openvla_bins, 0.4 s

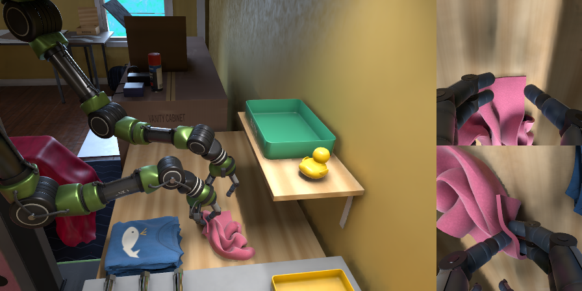R -39 238 969, 11 75 65, -99 6 9, 0, tips 0 -5 141, 12 7 144, -12 8 144. L 11 171 1065, -2 85 52, 100 -2 8, 35, tips 0 27 146, 12 -26 147, -12 -26 147. Base. Camera 776, 2 -86 -51

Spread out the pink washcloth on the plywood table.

128 128 128 131 126 127 0 128 128 128 128 128 128 128 128 128 128 129 126 128 128 128 72 128 128 128 128 128 128 128 128 128 128 128 128
